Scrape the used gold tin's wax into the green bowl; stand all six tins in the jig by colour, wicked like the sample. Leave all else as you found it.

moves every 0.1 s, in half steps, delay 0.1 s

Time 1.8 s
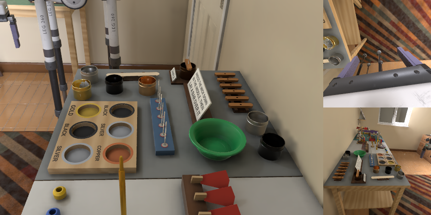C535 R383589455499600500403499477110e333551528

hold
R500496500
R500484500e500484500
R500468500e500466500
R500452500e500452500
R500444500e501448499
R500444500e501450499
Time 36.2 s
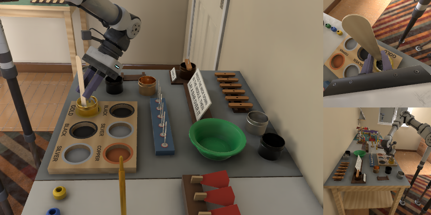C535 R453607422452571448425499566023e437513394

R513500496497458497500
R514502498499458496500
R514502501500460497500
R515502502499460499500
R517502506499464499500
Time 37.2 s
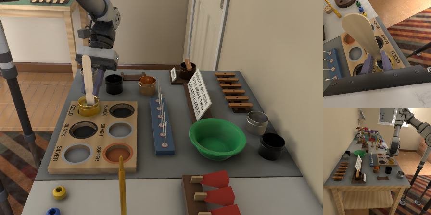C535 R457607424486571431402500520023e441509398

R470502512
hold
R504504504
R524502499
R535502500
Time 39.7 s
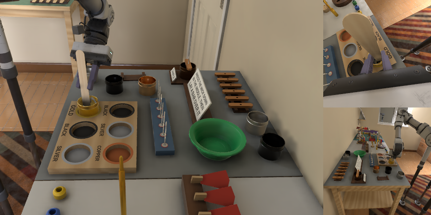C535 R452607431486571431402500520023e445512401

hold
hold
hold
hold
hold
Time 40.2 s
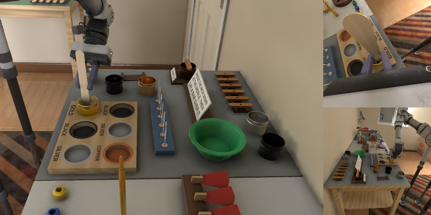C535 R452607431486571431402501520023e445512401

hold
hold
hold
hold
R501500499
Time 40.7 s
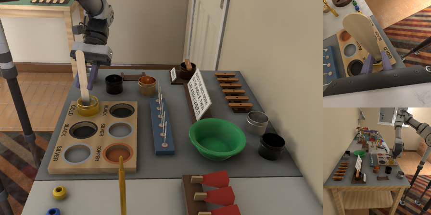C535 R452607431486571431402500520023e445512401

R509502497506500500500
R517502498510500499500
R521502499516500496500
R520504501517500495500
R515504502514504495500
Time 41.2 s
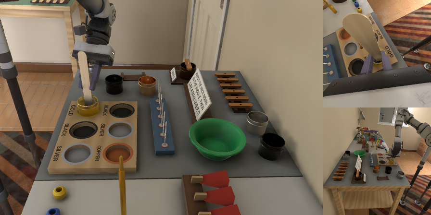C535 R454607430486575435402499520023e442510399

R511504503510508496500
R506504503506518497500
R503502503504526499500
R504502504503534497500
R506502503500540497500
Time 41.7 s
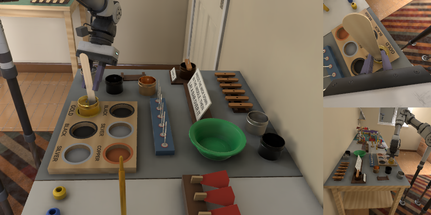C535 R456607430480579442405499531023e438511396

R506502500500542497500
R507502499500542497500
R506502497500542497500
R507502496500542497500
R507502496500540497500
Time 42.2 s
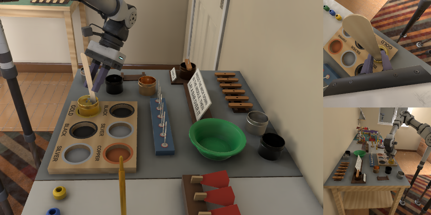C535 R457607430461579453422499562023e437513394

R507502496499540496500
R506502495499542496500
R505502493500542497500
R503502494499542499500
R503502494497542497500
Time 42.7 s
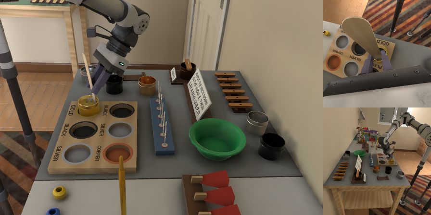C535 R458607429448580470449499586023e434515391

R505502493497542497500
R503502492499542499500
R503502492499542499500
R502500493497542497500
R500502494497542497500
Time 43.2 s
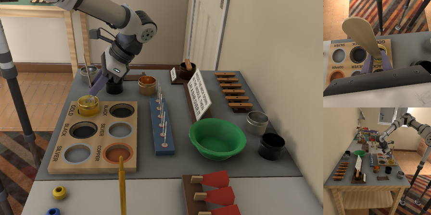C535 R458607428440579490483499598023e429517388

R502502493497542500500
R502502493497542500500
R502500493499542499500
R499502493499542499500
R499502493499542499500
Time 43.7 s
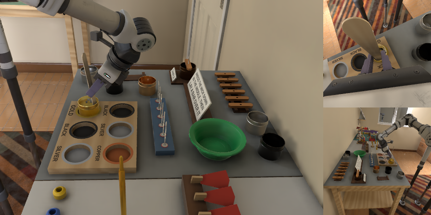C535 R458607427440579512519499598023e422517385

R499502493497542500500
R499502493497542500500
R497502494497540500500
R497502494497540500500
R496502493497542500500
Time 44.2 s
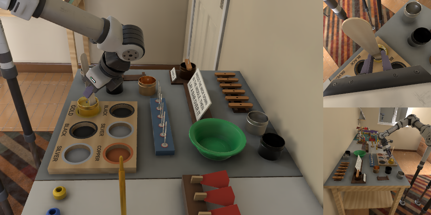C535 R457607426449579533552499585023e413518382

R496502493497542500500
R495502494497542500500
R496502496496542501500
R496502496497542503500
R495502494499542501500
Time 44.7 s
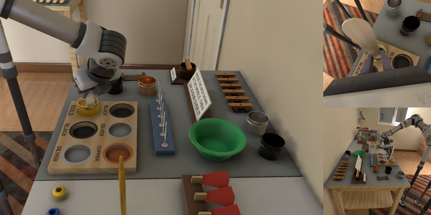C535 R456607425464580548579499561023e401516380

R493502495497542500500
R493502495497542500500
R494502497499542501500
R493502498499542501500
R492502500499540501500e450490508
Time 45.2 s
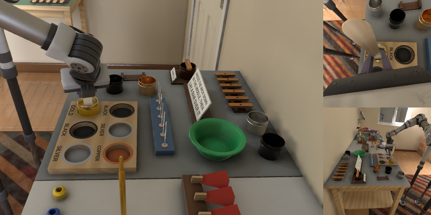C535 R455607424483580558596499528023e389514381

R489502500499540501500e442496508
R489502502500542503500e439502508
R488502505500540503500
R493500504500526503500e466498507
hold
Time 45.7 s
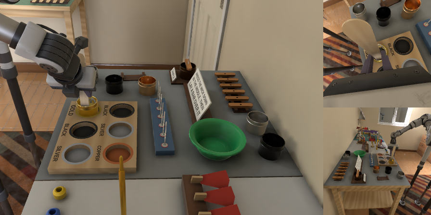C535 R453607425505580560600499493023e375513383

R499502501
hold
hold
hold
hold
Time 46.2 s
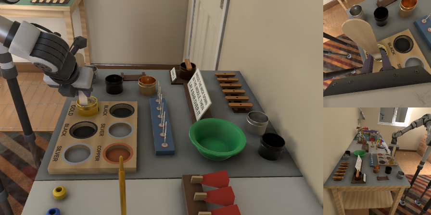C535 R453607425507580560599500488023e373513383

hold
hold
hold
hold
hold
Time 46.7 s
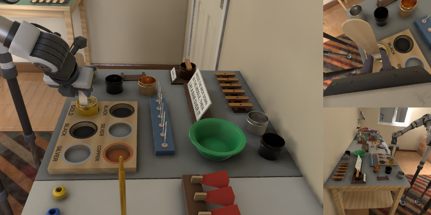C535 R453607425507580560599500488023e373513383

hold
hold
R503500500507500499500
R506500497514500498500
R512500492520500498500
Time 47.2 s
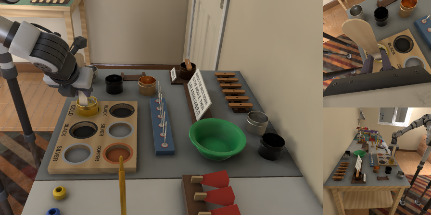C535 R453607425507579561599500488023e372514383

R515500489520498498500
R517500492513486499500
R516500499504472499500
R515502505500462500500
R512502508500458500500
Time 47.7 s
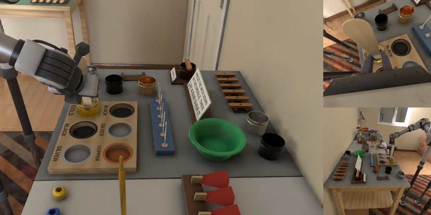C535 R456607423501571571600500498023e376523379

R511502509500458497500
R510502510500460497500
R508502509500460497500
R507502507499458499500
R507502507500458497500
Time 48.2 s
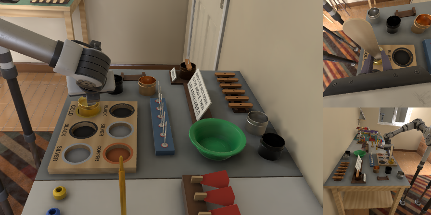C535 R458607425476570567594501533023e393526377

R505502509500460497500
R505502509500460497500
R503502509500460497500
R503502509501458499500
R503502509501458499500
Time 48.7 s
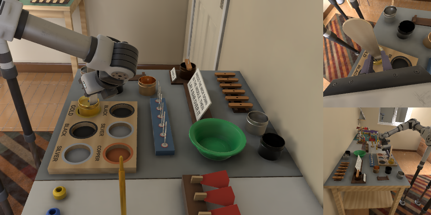C535 R459607427453571553576501565023e407527378

R503502509501460499500
R501502510500460497500
R500502508500460497500
R498502510501458499500
R498502510501458499500
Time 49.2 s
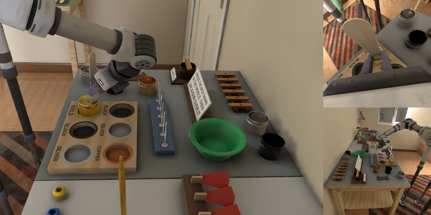C535 R459607429438571533548501588023e420527382

R498502510501458499500
R497502508501460499500
R497502508501460499500
R495502507501458499500
R495502507503458500500
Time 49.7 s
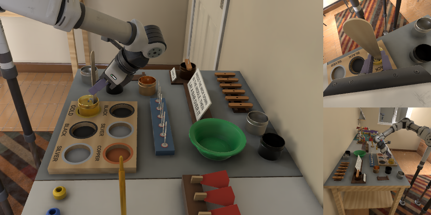C535 R459607430430571509514501599023e429526386

R494500508503460500500
R494502508503460500500
R493502507501458499500
R494502505501458499500
R494502505503460500500
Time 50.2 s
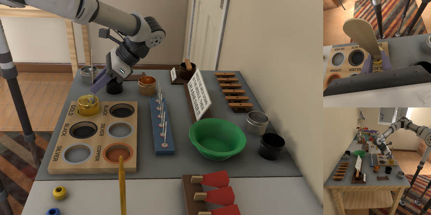C535 R458607432431571483477501597023e437525390

R494502505501460501500
R491502505501460501500
R490502504501458499500
R491502503501458499500
R491502503501460501500
